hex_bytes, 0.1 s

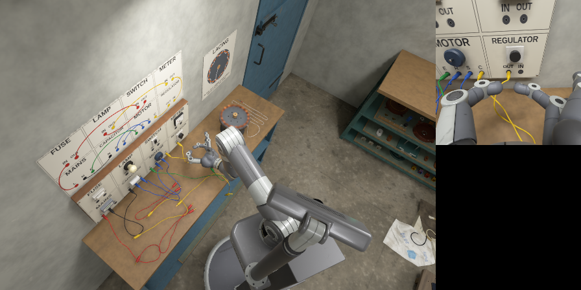R -47 1406 848, -80 17 57, 59 9 80, 20, tips 0 -23 158, 30 124 157, 0 20 160, -30 125 157. Base. Camera 2381, 6 85 53, 100 -7 0

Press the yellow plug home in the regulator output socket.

80A80189E7F58047B3DF2800800800800800800800800800800800800800800800
